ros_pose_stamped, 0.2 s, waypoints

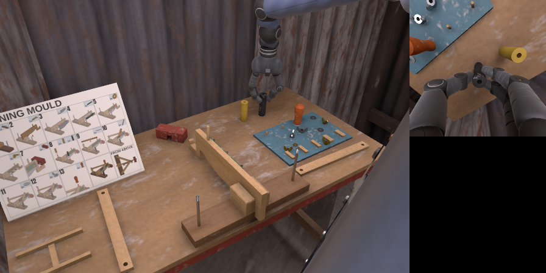R 915 -622 904, 1 0 -100, 71 70 0, 13, tips 0 -19 175, 15 17 177, -15 17 177. Base. Camera 58 247 1593, 67 -45 -59, -58 -82 -3
pose: {position: {x: 0.9152, y: -0.6218, z: 0.9044}, orientation: {x: 0.385, y: 0.923, z: 0.001, w: 0.003}}
gripper: {position: 0.0134}
thumb: {thumb_x: 0.0000, thumb_y: -0.0187, thumb_z: 0.1750}
index: {index_x: 0.0152, index_y: 0.0170, index_z: 0.1769}
middle: {middle_x: -0.0152, middle_y: 0.0175, middle_z: 0.1771}
base: {forward: 0.0000, left: 0.0000, turn_left: 0.000}

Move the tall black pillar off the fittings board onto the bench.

pose: {position: {x: 0.9154, y: -0.6214, z: 0.9034}, orientation: {x: 0.385, y: 0.923, z: 0.001, w: 0.003}}
gripper: {position: 0.0000}
thumb: {thumb_x: 0.0000, thumb_y: -0.0128, thumb_z: 0.1732}
index: {index_x: 0.0152, index_y: 0.0119, index_z: 0.1749}
middle: {middle_x: -0.0152, middle_y: 0.0123, middle_z: 0.1751}
